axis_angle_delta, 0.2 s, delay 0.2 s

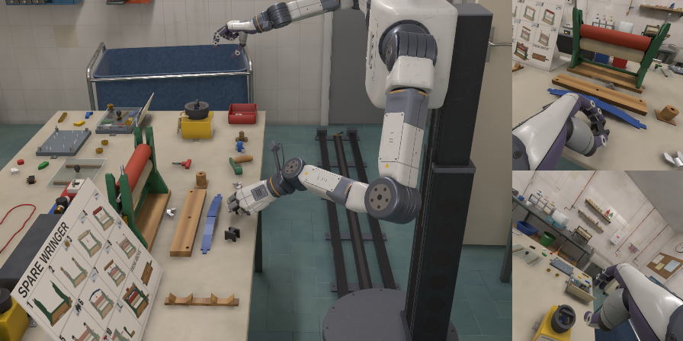R 574 -440 333, 49 -4 -87, 87 -8 50, 52, tips 15 13 124, 24 80 125, 7 80 125, -10 40 66, -22 39 59. L 493 118 37, 41 -57 -71, -81 -59 0, 23, tips 15 -27 124, 24 -65 126, 6 -65 125, -10 -41 58, -22 -40 52. Base. Camera 348 1574 882, 6 -89 -45, -100 -5 -2

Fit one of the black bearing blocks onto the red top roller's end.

right position: 0.0 0.0 0.0; thumb: 0.0 0.0 0.0; index: 0.0 0.1 0.0; middle: 0.0 0.0 0.0; ring: 0.0 0.0 0.0; little: 0.0 0.0 0.0
left position: 3.3 3.3 6.0; rotation: 0.02 -0.04 1.00 7.7; gripper: 0.8; thumb: 0.2 -1.6 -0.5; index: -0.1 1.0 -0.3; middle: 0.0 0.7 -0.3; ring: 0.0 -0.1 -0.2; little: 0.0 -0.1 -0.1
base: 0.0 0.0 0.0
